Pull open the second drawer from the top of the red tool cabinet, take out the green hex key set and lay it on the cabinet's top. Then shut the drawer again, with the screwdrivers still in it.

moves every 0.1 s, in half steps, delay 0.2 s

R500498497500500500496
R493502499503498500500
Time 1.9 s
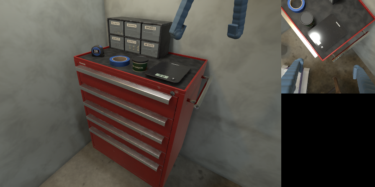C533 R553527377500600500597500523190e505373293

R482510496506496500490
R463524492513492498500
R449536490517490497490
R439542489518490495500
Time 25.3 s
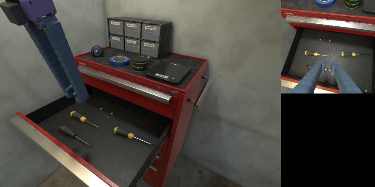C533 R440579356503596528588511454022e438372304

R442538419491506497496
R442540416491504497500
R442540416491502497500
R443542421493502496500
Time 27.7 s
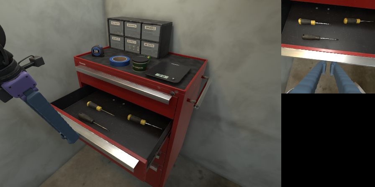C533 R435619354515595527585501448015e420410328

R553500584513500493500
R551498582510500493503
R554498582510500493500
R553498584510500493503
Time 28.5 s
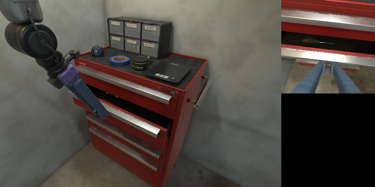C533 R457620391524589540585500448016e435419335

R523496536504500498500
R519496529504500498497
R515496525
R510496512
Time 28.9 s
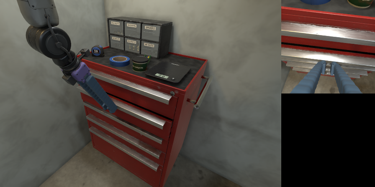C533 R463620401526587542585500448018e439422336

hold
hold
R499496499
R499496499500500500503
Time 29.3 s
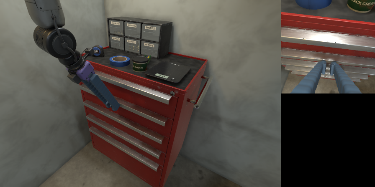C533 R465620404526587543585500448015e440422337

R499496499500500500503
hold
hold
R491494483500500500515
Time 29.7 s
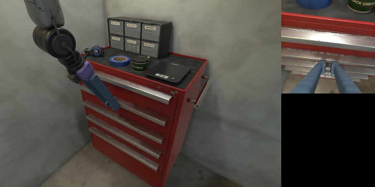C533 R465620404526587543585500448018e440422337

R481488465500500500540
R466474446500500500540
R457464432500500500540
R456456425500500500540
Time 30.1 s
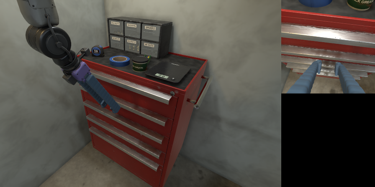C533 R461618397526587543585500448067e436419335

R457454429499500499540
R468462444497500500540
R479474461497500500540
R491486480497500500540
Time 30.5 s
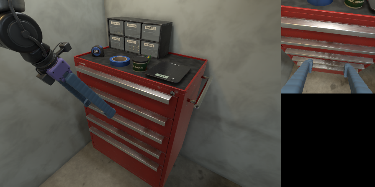C533 R452609382526586543586500448140e427410329

R497494494499502499528
R500498500500502500500
R501498499
hold
